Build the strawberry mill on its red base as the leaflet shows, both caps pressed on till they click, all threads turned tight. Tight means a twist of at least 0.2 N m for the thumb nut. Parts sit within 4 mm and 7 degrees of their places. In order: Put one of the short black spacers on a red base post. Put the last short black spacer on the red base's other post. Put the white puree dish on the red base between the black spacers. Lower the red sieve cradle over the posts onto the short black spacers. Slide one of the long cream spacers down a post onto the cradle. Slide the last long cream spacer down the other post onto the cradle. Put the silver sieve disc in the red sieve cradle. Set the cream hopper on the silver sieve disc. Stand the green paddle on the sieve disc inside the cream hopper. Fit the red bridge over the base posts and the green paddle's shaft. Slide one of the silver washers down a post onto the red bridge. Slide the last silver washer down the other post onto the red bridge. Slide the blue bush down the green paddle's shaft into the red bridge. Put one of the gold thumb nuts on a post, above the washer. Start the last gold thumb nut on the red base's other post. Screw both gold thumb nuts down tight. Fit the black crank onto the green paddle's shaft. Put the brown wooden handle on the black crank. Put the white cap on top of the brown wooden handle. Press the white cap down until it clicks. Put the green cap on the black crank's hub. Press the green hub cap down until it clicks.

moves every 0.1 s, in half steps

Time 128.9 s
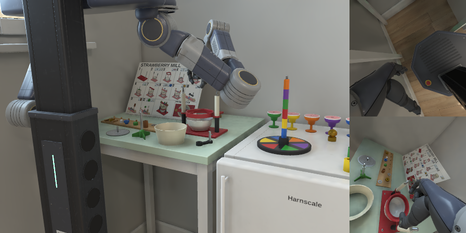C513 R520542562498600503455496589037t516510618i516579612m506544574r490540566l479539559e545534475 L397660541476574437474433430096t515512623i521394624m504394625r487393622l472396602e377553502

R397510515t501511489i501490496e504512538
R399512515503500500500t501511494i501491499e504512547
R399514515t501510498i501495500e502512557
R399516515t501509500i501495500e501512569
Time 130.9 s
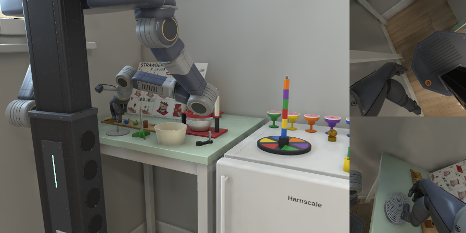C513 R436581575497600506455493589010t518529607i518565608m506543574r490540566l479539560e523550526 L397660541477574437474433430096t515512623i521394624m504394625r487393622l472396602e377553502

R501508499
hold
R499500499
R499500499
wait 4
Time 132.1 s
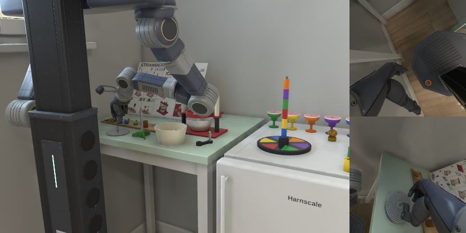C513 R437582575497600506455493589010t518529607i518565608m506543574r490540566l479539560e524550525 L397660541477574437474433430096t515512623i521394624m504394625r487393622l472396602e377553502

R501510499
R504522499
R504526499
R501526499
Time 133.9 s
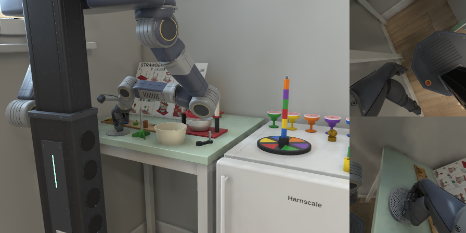C513 R437590575497600506455493589000t518535607i519555608m506543574r490540566l479539560e524551521 L396660541477574437474433430096t515512623i521394624m504394625r487393622l472396602e377553502

Rt500500499i500499499
Rt501502497i501497497m500500499r500500498l500500498
Rt501505496i501495496m500500497r500500497l501500497
Ri501496497r500500497
Rt500505498i501495498m500500497r500500497l501501497
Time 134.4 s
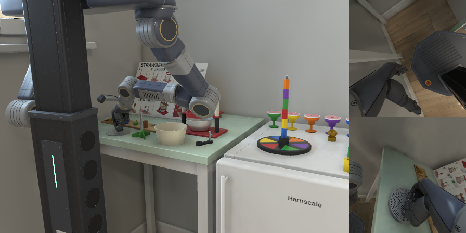C513 R437590575497600506455493589000t518535605i519554607m506543571r490540563l479539557e524551521 L397660541477574437474433430096t515512623i521394624m504394625r487393622l472396602e377553502

Rm500500497r500500497
Rm500500497r500500497l500500498
Rm500500497r500500497l500500498
hold
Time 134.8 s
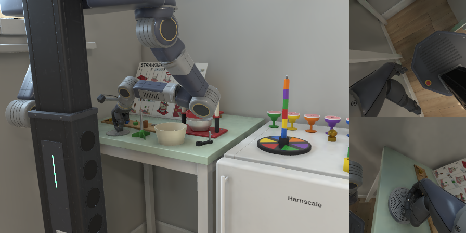C513 R437590575497600506455493589000t518535606i519554608m506543568r490540560l479540554e524551521 L397660541477574437474433430096t515512623i521394624m504394625r487393622l472396602e377553502

R500492497m500500497r500501497l500501498
R500482497
R500468500
R500450500500498500500m500501498r499501499l500501498e503488523
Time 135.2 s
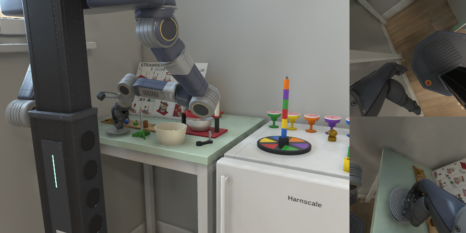C513 R437588575497600506455493589000t517535606i519554608m506543565r490541557l479541552e524551522 L396660541477574437474433430096t515512623i521394624m504394625r487393622l472396602e377553502

R509432497500494500500e515478527
R525418497500488500500e528468523
R544416496500486500500m500501499r500501499e545460512
R559420495500484500500e559452498
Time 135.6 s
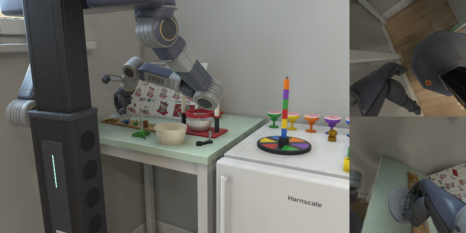C513 R443570575496600506449493585000t517535606i519554608m506545563r490542556l478542551e530544527 L396660541477574437474433430096t515512623i521394624m504394625r487393622l472396602e377553502

R571426495500484500500e567448482
R578432494500484500500
R581436494500482500500
R583440494499482499500
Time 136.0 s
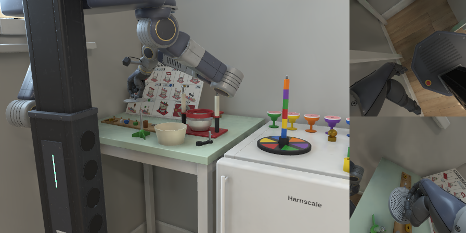C513 R460555574495600506438492578000t517535606i519554608m506545563r490542556l478542551e545532520 L397660541477574437474433430096t515512623i521394624m504394625r487393622l472396602e377553502

R586444494499484499500
R586446494500484500500
R586448494499482501500
R586448494497482500500
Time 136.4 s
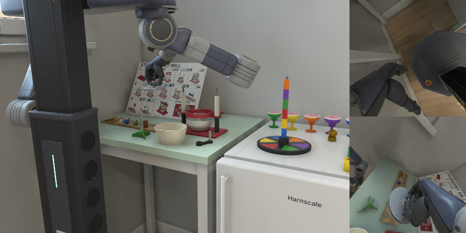C513 R480542573495600505428493569000t517535606i519554608m506545563r490542556l478542551e554524505 L397660541477574437474433430096t515512623i521394624m504394625r487393622l472396602e377553502

R586448494499482499500
R586450494500482500500
R588456495500480500500e510476473
R593466495499478499500e510478479
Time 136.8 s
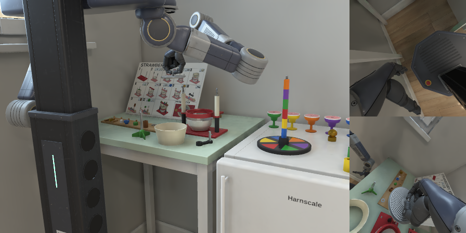C513 R497533572494600505421492560000t517535606i519554608m506545563r490542556l478542551e557519497 L397660541477574437474433430096t515512623i521394624m504394625r487393622l472396602e377553502

R595488494499478499500e504490484
R589520494499476499500e499504487
R574552495499476499500
R548578498500478500500
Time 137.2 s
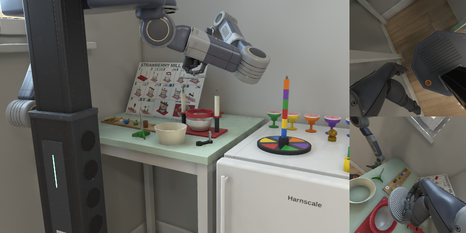C513 R519535571493600503410493543000t517535606i519554608m506545563r490542556l478542551e556520494 L397660541477574437474433430096t515512623i521394624m504394625r487393622l472396602e377553502

R527592499500482500500
R513592499500486497500e482536493
R503582497500490497500e484526493
R499564499500494497500
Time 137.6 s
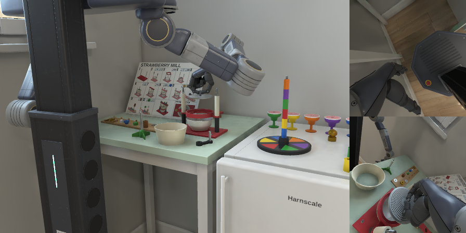C513 R524553571493600502406493534000t517535606i519554608m506545563r490542556l478542551e552528492 L397660541477574437474433430096t515512623i521394624m504394625r487393622l472396602e377553502

R496544499500496500500
R497526500500498500500
R497514500t502505499r500501500
hold
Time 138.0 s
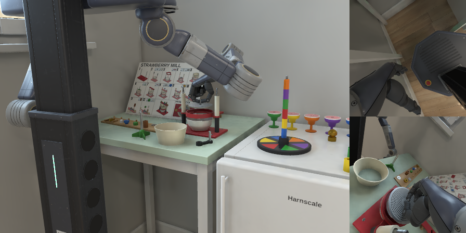C513 R524563571493600502405493531000t517535606i519554608m506545563r490542556l478542551e550531492 L397660541477574437474433430096t515512623i521394624m504394625r487393622l472396602e377553502

hold
R499498499
hold
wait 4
R496496499
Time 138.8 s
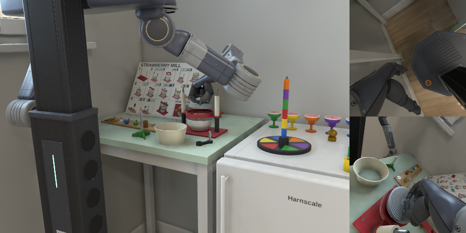C513 R524563571493600502405493531000t519535607i519554608m506545563r490543556l478542551e550532492 L397660541477574437474433430096t515512623i521394624m504394625r487393622l472396602e377553502

hold
hold
hold
R496508499
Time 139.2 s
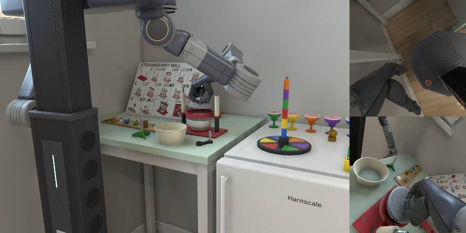C513 R523563571493600502405493531000t519535607i519554608m506545563r490543556l478542551e550532492 L397660541477574437474433430096t515512623i521394624m504394625r487393622l472396602e377553502

R494518500500500497500
R494520500
R496518499
R499516499
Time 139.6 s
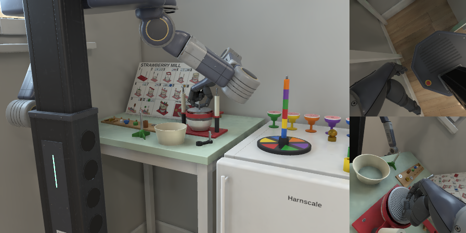C513 R523568571494600502405494531000t519535607i519554608m506545563r490543556l478542551e549533491 L397660541477574437474433430096t515512623i521394624m504394625r487393622l472396602e377553502

R499514499
R499514499
R497512500
hold
